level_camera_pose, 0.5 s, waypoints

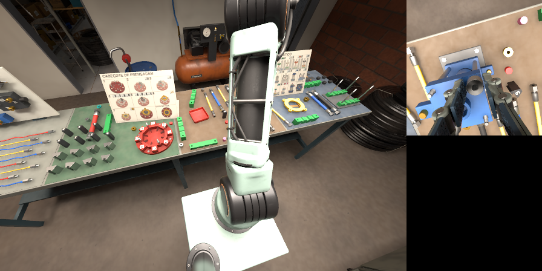R 261 492 564, 0 100 0, -97 0 -25, 29. Base. Camera 701, 0 82 58, 100 0 0
R565623391500600500403500475029 B500500500

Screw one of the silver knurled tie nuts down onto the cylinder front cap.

R565623391500600500486500401029
